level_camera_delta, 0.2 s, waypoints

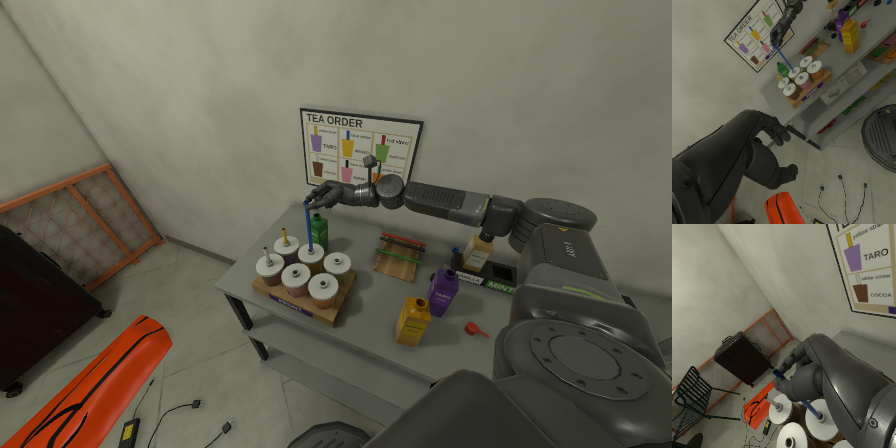R -73 357 504, -86 36 -36, -39 0 92, 0, tips 16 38 124, 16 58 125, 7 44 65, -10 42 57, -22 41 52. L -450 287 67, 0 100 1, -50 0 -87, 37, tips 15 -20 124, 24 -73 125, 7 -73 125, -10 -40 66, -22 -39 60. Base. Head -30 40. Camera 666, 0 65 76, 100 0 0

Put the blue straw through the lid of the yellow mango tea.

R499501501500500500501t501506499i501494498m500500500r500500500l501499500 L500500500500500500499t500500500i500500500r500500500l500500500 B500500500
